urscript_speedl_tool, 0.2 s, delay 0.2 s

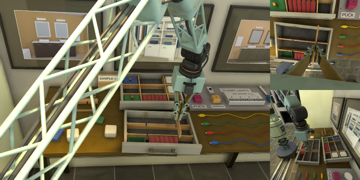R 257 745 859, -1 100 3, 100 1 0, 4. Camera 1633, 4 58 81, 100 -7 0

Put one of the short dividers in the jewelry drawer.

speedl(in_tool([-0.003, 0.004, 0.021, 0.00, -0.02, -0.01]), a=5)
rq_move(255)
